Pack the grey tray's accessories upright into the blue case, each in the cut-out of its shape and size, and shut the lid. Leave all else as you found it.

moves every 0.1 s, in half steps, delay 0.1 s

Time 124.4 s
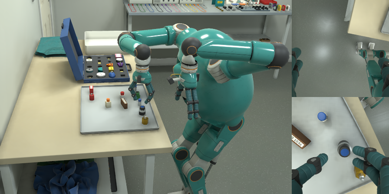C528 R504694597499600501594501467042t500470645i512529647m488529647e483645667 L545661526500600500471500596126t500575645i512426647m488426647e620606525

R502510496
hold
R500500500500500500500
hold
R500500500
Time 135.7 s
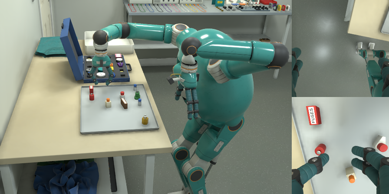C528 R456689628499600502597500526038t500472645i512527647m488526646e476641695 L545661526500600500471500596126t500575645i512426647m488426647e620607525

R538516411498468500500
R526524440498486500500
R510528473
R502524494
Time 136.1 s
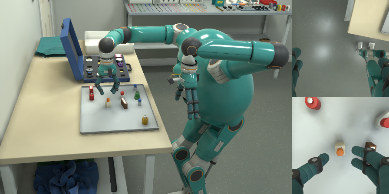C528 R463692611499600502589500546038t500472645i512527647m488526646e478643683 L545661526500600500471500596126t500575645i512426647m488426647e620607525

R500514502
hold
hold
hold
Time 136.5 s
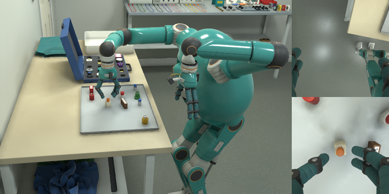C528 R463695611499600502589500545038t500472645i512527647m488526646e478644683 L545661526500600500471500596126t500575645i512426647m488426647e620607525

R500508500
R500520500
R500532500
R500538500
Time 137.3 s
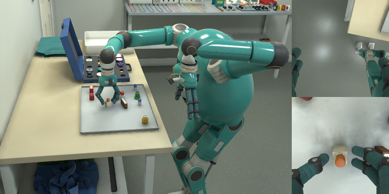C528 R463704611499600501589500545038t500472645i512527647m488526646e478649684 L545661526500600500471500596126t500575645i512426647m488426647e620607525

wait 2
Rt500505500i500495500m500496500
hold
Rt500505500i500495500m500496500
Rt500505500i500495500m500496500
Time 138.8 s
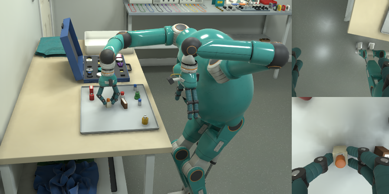C528 R463704611499600501589500545020t500481646i512518647m488519647e478649684 L545661526500600500471500596126t500575645i512426647m488426647e620607525

Rt500509497
hold
hold
R500486500
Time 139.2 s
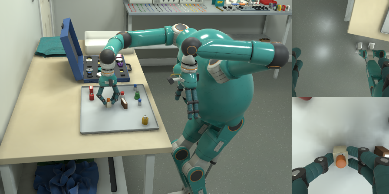C528 R463704611499600501589500545019t500482645i512518647m488519646e478649684 L545661526500600500471500596126t500575645i512426647m488426647e620607525

R500468504
R501446518
R507434540500502500500
R511438571500508500500
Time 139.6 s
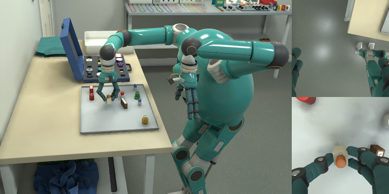C528 R464696614499600501589500545019t500482645i512518647m488519646e477644688 L545661526500600500471500596126t500575645i512426647m488426647e620607525

R517452597500512500500
R518468613502514498500
R518480619502516498500
R520492619502516498500e516488619
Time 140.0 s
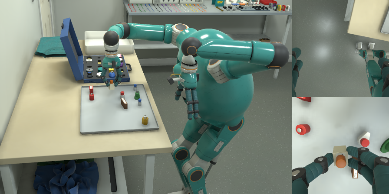C528 R467686635499600502593500537019t500482645i512518647m488519646e476640710 L545661526500600500471500596126t500575645i512426647m488426647e620607525

R520498621500514498500
R520500621502514498500
R520502621502516498500
R520502619502516498500
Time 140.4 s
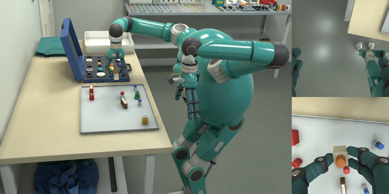C528 R471686661499600502596500526019t500482645i512518647m488519646e483638736 L545661526500600500471500596126t500575645i512426647m488426647e620606525

R518504617502514498500
R518512613502514498500
R517520607500514498500
R514532585
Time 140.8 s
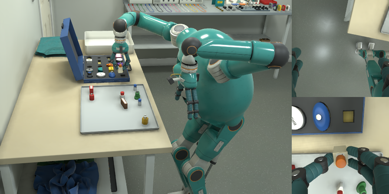C528 R475688686501600502599499515019t500482645i512518647m488519646e499634758 L545661526500600500471500596126t500575645i512426647m488426647e620606525

R510540561502504500500
R504538534
R501528514
R500516502
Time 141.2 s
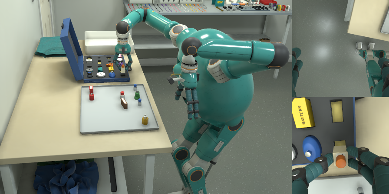C528 R477695697501600502599499512019t500482645i512518647m488519646e506632764 L545661526500600500471500596126t500575645i512426647m488426647e620606525

hold
hold
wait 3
R500502500
R500506500
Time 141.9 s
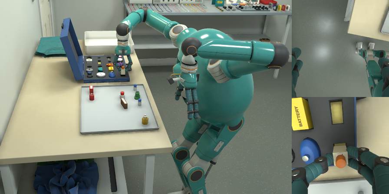C528 R477697697501600502599499512019t500482645i512518647m488519646e506633764 L545661526500600500471500596126t500575645i512426647m488426647e620606525

R500510500500500498500
R500510500
R500510500
R500510500
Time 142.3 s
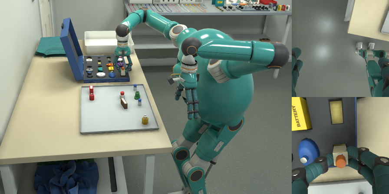C528 R477698697502600502599498512019t500482645i512518647m488519646e506634764 L545661526500600500471500596126t500575645i512426647m488426647e620606525

R500510500
R500510500
R500510500
R500510500
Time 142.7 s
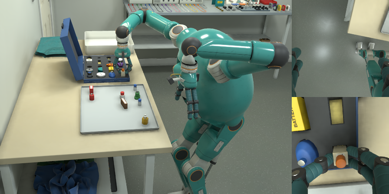C528 R477700697502600502599498512019t500482645i512518647m488519646e506634764 L545661526500600500471500596126t500575645i512426647m488426647e620606525

R500510500
R500510500
hold
hold
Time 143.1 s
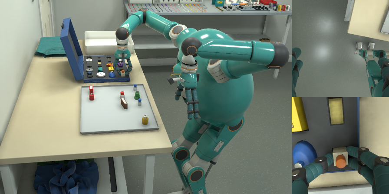C528 R477703697502600502599498512019t500482645i512518647m488519646e505635764 L545661526500600500471500596126t500575645i512426647m488426647e620606525

Rt500506498i500494498m500495498
Rt500502499i500498499m500498499
R500500500t500499500i500501500m500501500
Rt500498500i500502500m500502500
Rt500497500i500503500m500504500
Rt500496500i500504500m500505500
Rt500493500i500507500m500505500
Rt500495500i500505500
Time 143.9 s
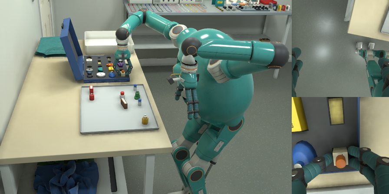C528 R477703697502600502599498512028t500477646i512522647m488523646e505635764 L545661526500600500471500596126t500575645i512426647m488426647e620606525

hold
hold
R500498500
R500486498e500488498
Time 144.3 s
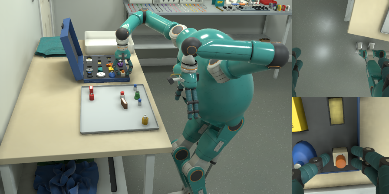C528 R477703697502600502599498512035t500473646i512526647m488526646e505635764 L545661526500600500471500596126t500575645i512426647m488426647e620606525

R500470494500496500500
R500458472500476500500
R505458452502450500500
R502464440500424500500
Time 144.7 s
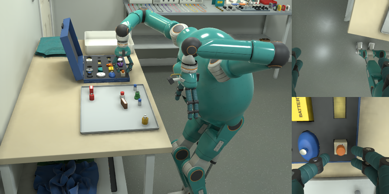C528 R477695692501600503595498530036t500473646i512526647m488526646e502634760 L545661526500600500471500596126t500575645i512426647m488426647e620606524

R502480438500404500500
R504492438500396500500
R504496438500396500500e454516447
R504498438500396500500e458512447
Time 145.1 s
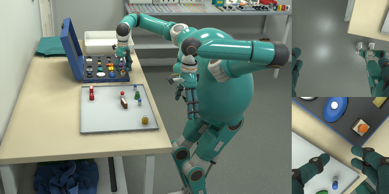C528 R478692680500600504558497581036t500473646i512526647m488526646e494638752 L545661526500600500471500596126t500575645i512426647m488426647e620606524

R504500440500396500500
R502496440500396500500
R504502438500396500500
R502500438498396500500
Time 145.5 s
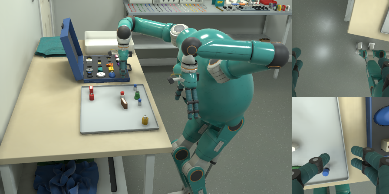C528 R479692667498600504484496599036t500473646i512526647m488526646e485641740 L545660526500600500471500596126t500575645i512426647m488426647e620606525

R502500440498396498500
R504500440500394498500e478506443
R504500438500394498500
R502500438498396498500
